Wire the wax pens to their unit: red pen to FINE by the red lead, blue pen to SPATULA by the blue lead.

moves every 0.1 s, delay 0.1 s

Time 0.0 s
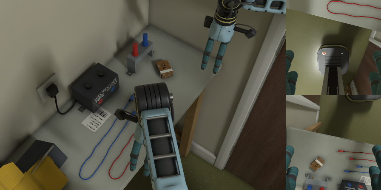C555 R557699430500600500459500409112t519434631i519566631m481566631r481434631e631650413 L505705353500600500541500591112t519566631i519434631m481434631r481566631e524663280

R501499498 L501500498
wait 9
B502502498
B506508494
B512517489
L498500497 B519526483
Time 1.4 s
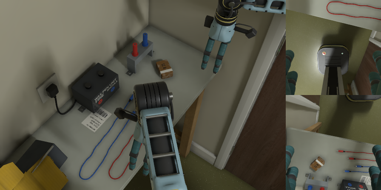C555 R557699430500600500458499409112t519434631i519566631m481566631r481434631e631650413 L504705354500600500542500591112t519566631i519434631m481434631r481566631e522663280

B525534478
B530540473
B535546469
B539550466
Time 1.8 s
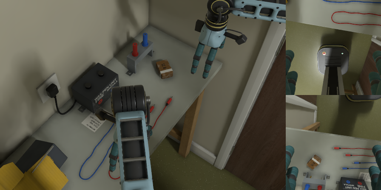C555 R548699425500600500452500412112t519434631i519566631m481566631r481434631e623650404 L491705352500600500548500588112t519566631i519434631m481434631r481566631e507664278

B541554463
B543556462
B544557461
B543556461
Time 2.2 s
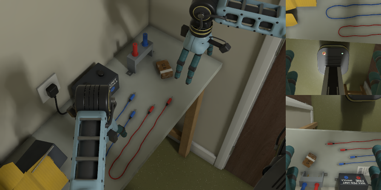C555 R537699419500600500443500418112t519434631i519566631m481566631r481434631e609650390 L472705352500600500557500582112t519566631i519434631m481434631r481566631e481664277

B542554462
B539551465
B536547468
B531542472
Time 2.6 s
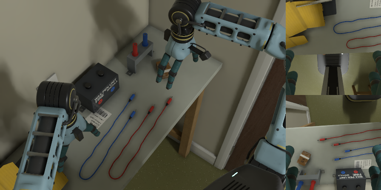C555 R525699414500600500434500424112t519434631i519566631m481566631r481434631e594650378 L453705355500600500565500576112t519566631i519434631m481434631r481566631e454663279

R502499499 B527536476
B521528481
B515520486
B508511492
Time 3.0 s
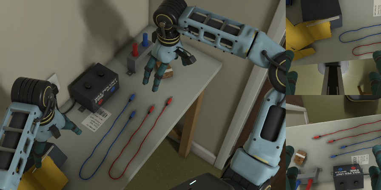C555 R517699411500600500430500429112t519434631i519566631m481566631r481434631e583650370 L441705357500600500570500571112t519566631i519434631m481434631r481566631e435663282

hold
hold
hold
hold
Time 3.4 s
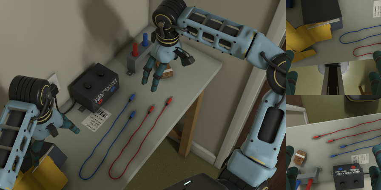C555 R517699412500600500429500430112t519434631i519566631m481566631r481434631e581650369 L441705358500600500571500571112t519566631i519434631m481434631r481566631e432663283

hold
hold
hold
hold
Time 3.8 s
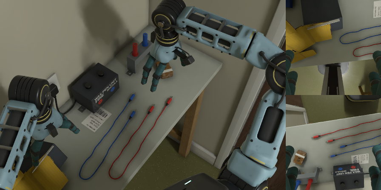C555 R516699412500600500429500430112t519434631i519566631m481566631r481434631e580650369 L441705358500600500571500571112t519566631i519434631m481434631r481566631e432663283

hold
R499501497499499502500
R494505493497495507500e504500498
R488512487494490516500e511500494
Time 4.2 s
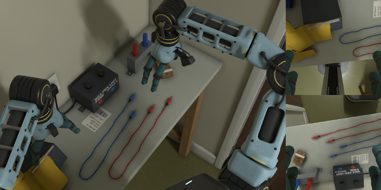C555 R516699411499600499429499429112t519434631i519566631m481566631r481434631e580650369 L441705358500600500571500571112t519566631i519434631m481434631r481566631e432663283

R481516481491486528500e519501490
R474517477490485540500e528504487
R468513478492488551500e535508484
R466506485496495559500e539512482
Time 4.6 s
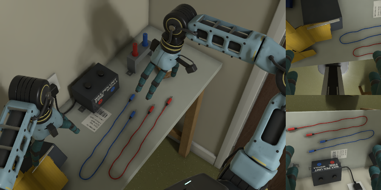C555 R509704406471595488445473421112t519434631i519566631m481566631r481434631e586651367 L441705358500600500571500571112t519566631i519434631m481434631r481566631e432663283

R470499498501507561500e542517481
R481497513505520558500e542522481
R495502527507531548500e540525482
R510513533506537535500e535527485
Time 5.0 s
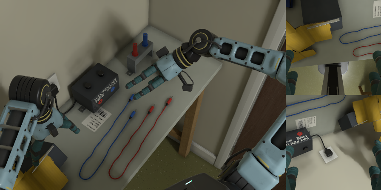C555 R499704405419558492468444424112t519434631i519566631m481566631r481434631e598655361 L441705358500600500571500571112t519566631i519434631m481434631r481566631e432663283

R520525531503538521500e529526487
R524533523499534510500e523523490
R521532513497526503500e516518493
R515523506497516500500e510511496
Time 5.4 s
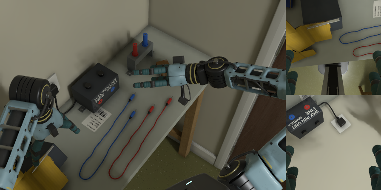C555 R504710416411536527456437437112t519434631i519566631m481566631r481434631e608663356 L441705358500600500571500571112t519566631i519434631m481434631r481566631e432664283

R508513501e504505499
hold
hold
hold
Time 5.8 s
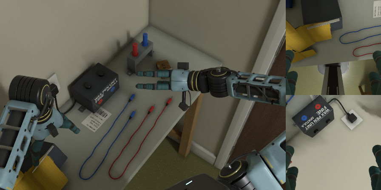C555 R507715417414537535449435443112t519434631i519566631m481566631r481434631e611666355 L441705358500600500571500571112t519566631i519434631m481434631r481566631e432664283

hold
hold
hold
R500498498
R500498497
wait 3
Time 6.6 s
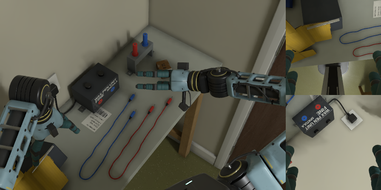C555 R507715417414537535449435443112t519434631i519566631m481566631r481434631e611666355 L441705358500600500571500571112t519566631i519434631m481434631r481566631e432664283

hold
R500499500500502501500
R499499505498505502500
R497499512494511504500
R495500520489518507500
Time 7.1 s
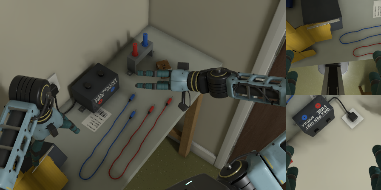C555 R507715418414536537448434445112t519434631i519566631m481566631r481434631e611666355 L441705358500600500571500571112t519566631i519434631m481434631r481566631e432664283

R493503526483525510500
R493509529477531511500e500537526
R493517528471535510500e495546532
R495525523465538508500e489550535
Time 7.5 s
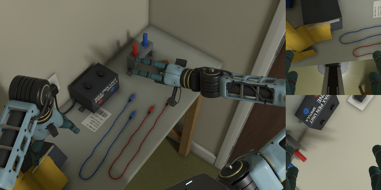C555 R505716427423537552445421473112t519434631i519566631m481566631r481434631e611673360 L441705358500600500571500571112t519566631i519434631m481434631r481566631e432664283

R497534516461538503500e483554537
R500539510459536496500e475554539
R503541504459530487500e465551540
R505536498460521478500e456542540 Le501500502
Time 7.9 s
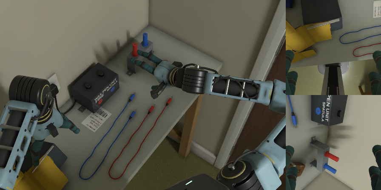C555 R505727434445558560448420529112t519434631i519566631m481566631r481434631e608689371 L441705358500600500571500571112t519566631i519434631m481434631r481566631e432664283

R505526490462510471500e450529539
R503511482465498468500e447516535
R501495475468489468500e446504531
R501482471472484471500e449493526
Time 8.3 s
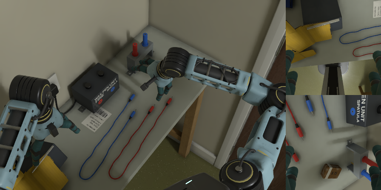C555 R507736431472590534434456561112t519434631i519566631m481566631r481434631e594700382 L441705358500600500571500571112t519566631i519434631m481434631r481566631e432663283

R501474471476482475500e454488520
R502471475480483480500e462484514 Le501499502
R502474480485486485500e471486509
R502481486490491490500
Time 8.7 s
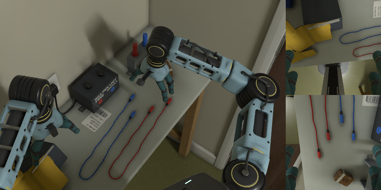C555 R508730423494600506417491555112t519434631i519566631m481566631r481434631e580697389 L441705358500600500571500571112t519566631i519434631m481434631r481566631e432663283

R502489492495495495500
hold
hold
R500498498
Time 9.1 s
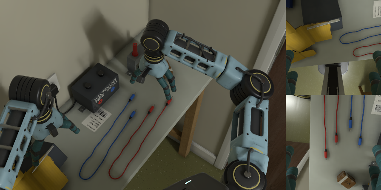C555 R509726420500600500413500550112t519434631i519566631m481566631r481434631e576695390 L441705358500600500571500571112t519566631i519434631m481434631r481566631e432663283

hold
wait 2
R494504503t500507500i500493500m500493500r500507500
R487509508t500512500i500488500m500488500r500512500
R477518516t500512500i500489500m500489500r500512500
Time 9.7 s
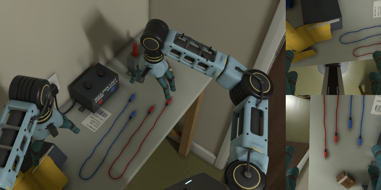C555 R508727421500600500413500550108t519438631i519563631m481563631r481437631e575695390 L441705358500600500571500571112t519566631i519434631m481434631r481566631e432663283

R469525523t500511500i500489500m500489500r500511500
R464532526t500511500i500489500m500489500r500511500
R462536527t500511495i500489498m500489498r500511497
R466540524t500511489i500489492m500489492r500511492
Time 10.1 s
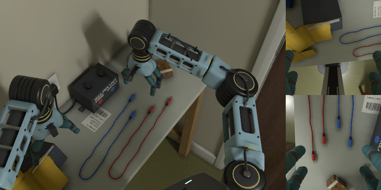C555 R499735428500600499413501550080t519453631i519549632m481549632r481451631e566696392 L441705358500600500571500571112t519566631i519434631m481434631r481566631e432663283

R471542521t500516482i500487486m500487486r500514485
R480539514t500514485i500485483m500485483r500515483
R488532508t500510489i500487486m500487486r500512486
R495520503t500509494i500491490m500491490r500509490
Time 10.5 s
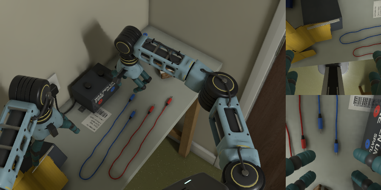C555 R490747435500600499413501550045t519471613i519532617m481532617r481469617e554700392 L441705358500600500571500571112t519566631i519434631m481434631r481566631e432663282

R499510500t500509497i500492494m500492494r500508495
Rt500503498i500492496m500492496r500509497
Rt500504499i500495498m500495498r500503498
Rt500502500i500495499m500495499r500504499
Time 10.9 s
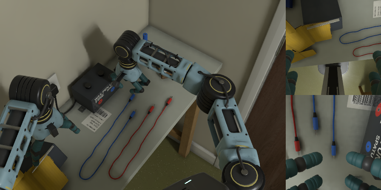C555 R489751435500600500413500549027t519479609i519522610m481522610r481478610e552702392 L441705358500600500571500571112t519566631i519434631m481434631r481566631e432663282

Rt500504499i500496498m500496498r500504498
Rt500502499
Rt500500501i500499500m500499500r500501500
Rt500499501
hold
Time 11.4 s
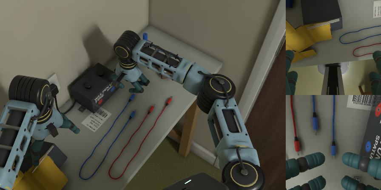C555 R489751435500600500413500550021t519482609i519518608m481518608r481482608e552702392 L441705358500600500571500571112t519566631i519434631m481434631r481566631e432663283

hold
R500512498e498502500
R501524497e499507500
R501535495e499511500
R500538494
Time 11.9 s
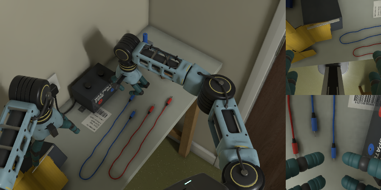C555 R489755435500600500413500550021t519481609i519518609m481518609r481481609e553703392 L441705358500600500571500571112t519566631i519434631m481434631r481566631e432663283

R499540493
R497538493
R497532493
R497524495
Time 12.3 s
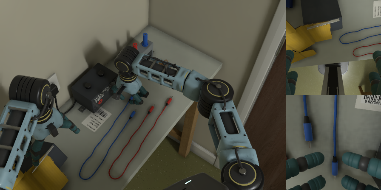C555 R488768433500600500413500550021t519481609i519518609m481518609r481481609e553707392 L441705358500600500571500571112t519566631i519434631m481434631r481566631e432663283

R498517496
R499514497
R500509498
hold
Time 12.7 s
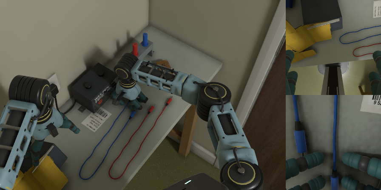C555 R488774433500600500413500550021t519482609i519518609m481518609r481481609e552710391 L441705358500600500571500571112t519566631i519434631m481434631r481566631e432663283

hold
Rt500505501i500495501m500496501r500504501
hold
Rm500496500r500504500
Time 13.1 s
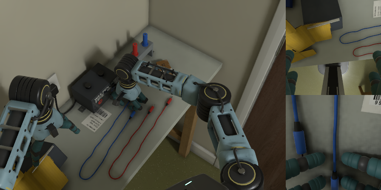C555 R488774433500600500413500549019t519483609i519518609m481518609r481482608e552710391 L441705358500600500571500571112t519566631i519434631m481434631r481566631e432663283

Rt500505500i500495500m500495500r500505500
Rt500505500i500495500m500495500r500505500
Rt500505500i500495500
Rt500504501i500496501m500501501r500499501
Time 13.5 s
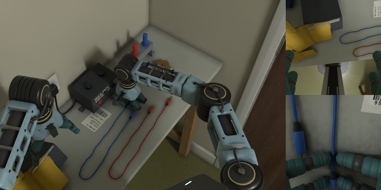C555 R488774433500600500413500549004t519490608i519510608m481512608r481488608e552711391 L441705358500600500571500571112t519566631i519434631m481434631r481566631e432663283

Rt500504501i500496501
Rt500505501i500496501
Rt500505500i500495500
Rt500503500i500495500
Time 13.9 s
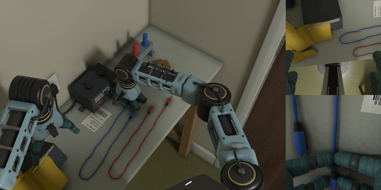C555 R488774433499600500413500549000t519494610i519508610m481513609r481487609e552710391 L441705358500600500571500571112t519566631i519434631m481434631r481566631e432663283

Rt500502498i500497498m500497499r500503499
Rt500503497i500494496m500494497r500506497
Rt500505496i500492495m500493496r500507496
R501501499
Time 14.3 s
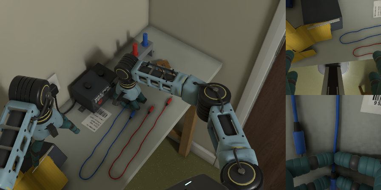C555 R487774433499600500413500550000t519495609i519508609m481511609r481489608e552711391 L441705358500600500571500571112t519566631i519434631m481434631r481566631e432663283

R501496499
R502489498
R504479497
R505471496i500493495
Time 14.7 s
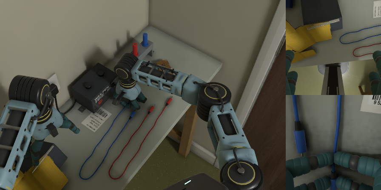C555 R488773433500600500413500550000t519495609i519507609m481511608r481489608e552710391 L441705358500600500571500571112t519566631i519434631m481434631r481566631e432663283

R505475496
hold
hold
hold
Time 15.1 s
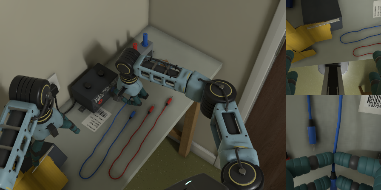C555 R489766432500600500413500550000t519495609i519507610m481511608r481489608e555708392 L441705358500600500571500571112t519566631i519434631m481434631r481566631e432663283

hold
hold
R503489499499505501500
R506480501497510502500
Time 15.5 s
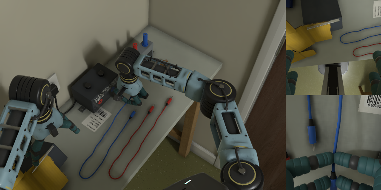C555 R489766432500600500413500550000t519495609i519507610m481511608r481489608e555708392 L441705358500600500571500571112t519566631i519434631m481434631r481566631e432663283

R509472504494516504500
R512470505492520505500
R513471507492522507500e511489501
R515472508491523508500
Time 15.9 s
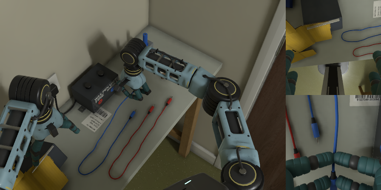C555 R492758433495600494423500563000t519495609i519507610m481511608r481489608e557706392 L441705358500600500571500571112t519566631i519434631m481434631r481566631e432663283

R516472510492523509500
R517473511491523510500
R517474512492522511500
R517475513492522512500
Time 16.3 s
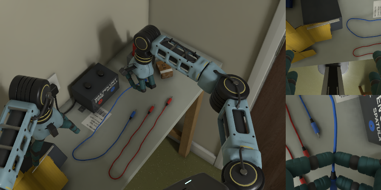C555 R496750437483598488441500581000t519495609i519507610m481511608r481489608e562703392 L441705358500600500571500571112t519566631i519434631m481434631r481566631e432663283

R517476514493521514500
R517477515493521515500
R517478516494520515500
R516478517495520516500
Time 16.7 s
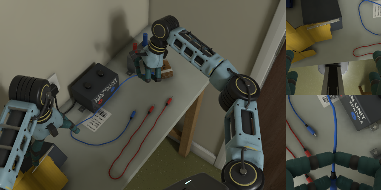C555 R501742442466593486461500592000t519495609i519507610m481511608r481489608e569702392 L441705358500600500571500571112t519566631i519434631m481434631r481566631e432663282

R515479519496519516500
R515480519496519517500
R514480520497519518500
R513481521498519518500
